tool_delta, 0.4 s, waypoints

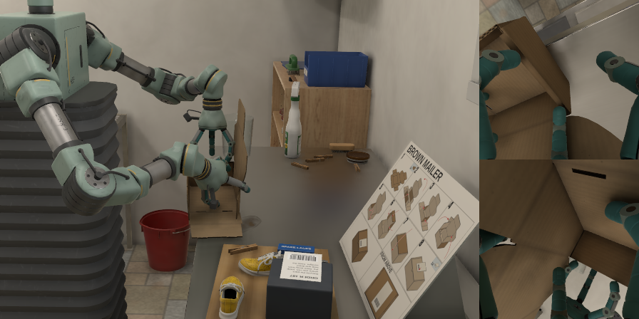R -17 543 1489, 48 54 69, -83 3 55, 98, tips 0 -53 147, 58 27 146, -47 27 147. L -75 514 1675, 1 100 -3, -8 3 100, 89, tips 0 53 147, 48 -26 145, -44 -25 145. Base. Camera 1487, 1 30 95, 100 -2 0

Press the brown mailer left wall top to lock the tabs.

R502497501501501496475t500496500i490501501m499501500 L502503516497501500503t500500500i496499503m494497503 B500500500
